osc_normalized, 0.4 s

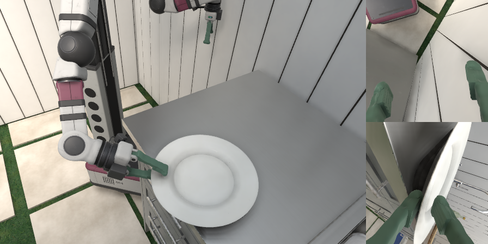R 354 -576 34, 91 15 -39, 39 7 92, 15. L 372 212 37, 0 0 -100, 0 100 0, 100. Camera 450 -926 568, -10 71 -70, 98 20 7

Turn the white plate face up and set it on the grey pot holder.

[-0.095, -0.018, 0.026, 0.000, 0.000, 0.000, 0.74, 0.000, 0.000, 0.000, 0.000, 0.000, 0.000, -1.00]
